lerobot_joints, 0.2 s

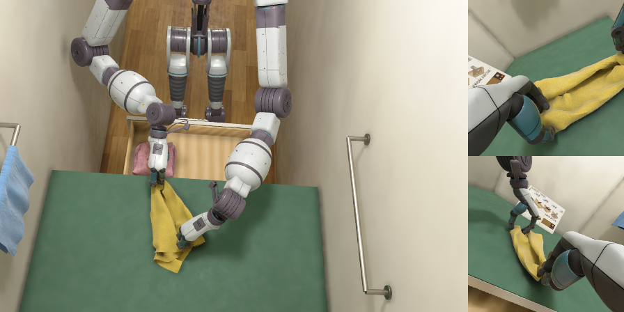R joints 9 31 -34 119 -19 -67 58, 569 -159 852, 35 -5 -94, 92 -16 35, 0, tips 16 45 153, 30 59 153, 6 66 156. L joints 49 9 -37 63 52 -64 -38, 781 -36 829, 0 0 -100, -48 88 0, 41, tips 21 -26 153, 30 -87 155, 6 -88 154. Torso joints 569. Base. Camera 1246 -87 2385, -45 13 -88, 6 99 11
{"right_j1.pos": 9.0, "right_j2.pos": 30.6, "right_j3.pos": -33.9, "right_j4.pos": 119.3, "right_j5.pos": -19.4, "right_j6.pos": -66.8, "right_j7.pos": 58.1, "right_grip.pos": 0, "right_thumb_x.pos": 16.3, "right_thumb_y.pos": 45.4, "right_thumb_z.pos": 153.5, "right_index_x.pos": 29.9, "right_index_y.pos": 58.5, "right_index_z.pos": 153.5, "right_middle_x.pos": 5.7, "right_middle_y.pos": 65.8, "right_middle_z.pos": 155.7, "left_j1.pos": 48.6, "left_j2.pos": 8.8, "left_j3.pos": -36.9, "left_j4.pos": 62.9, "left_j5.pos": 51.5, "left_j6.pos": -64.3, "left_j7.pos": -38.4, "left_grip.pos": 34, "left_thumb_x.pos": 21.4, "left_thumb_y.pos": -26.4, "left_thumb_z.pos": 153.0, "left_index_x.pos": 29.8, "left_index_y.pos": -86.9, "left_index_z.pos": 154.8, "left_middle_x.pos": 5.9, "left_middle_y.pos": -88.4, "left_middle_z.pos": 154.5, "t1.pos": 569.1, "forward.pos": 0.0, "left.pos": 0.0, "turn_left.pos": 0.0}

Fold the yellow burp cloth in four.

{"right_j1.pos": 9.0, "right_j2.pos": 30.6, "right_j3.pos": -33.9, "right_j4.pos": 119.4, "right_j5.pos": -19.4, "right_j6.pos": -66.8, "right_j7.pos": 58.1, "right_grip.pos": 0, "right_thumb_x.pos": 24.2, "right_thumb_y.pos": 75.2, "right_thumb_z.pos": 142.1, "right_index_x.pos": 28.1, "right_index_y.pos": 44.3, "right_index_z.pos": 147.0, "right_middle_x.pos": 6.6, "right_middle_y.pos": 54.5, "right_middle_z.pos": 149.9, "left_j1.pos": 48.6, "left_j2.pos": 8.8, "left_j3.pos": -36.9, "left_j4.pos": 62.9, "left_j5.pos": 51.5, "left_j6.pos": -64.3, "left_j7.pos": -38.4, "left_grip.pos": 28, "left_thumb_x.pos": 21.4, "left_thumb_y.pos": -30.0, "left_thumb_z.pos": 153.0, "left_index_x.pos": 29.8, "left_index_y.pos": -80.8, "left_index_z.pos": 154.8, "left_middle_x.pos": 5.9, "left_middle_y.pos": -83.4, "left_middle_z.pos": 154.5, "t1.pos": 569.1, "forward.pos": 0.0, "left.pos": 0.0, "turn_left.pos": 0.0}
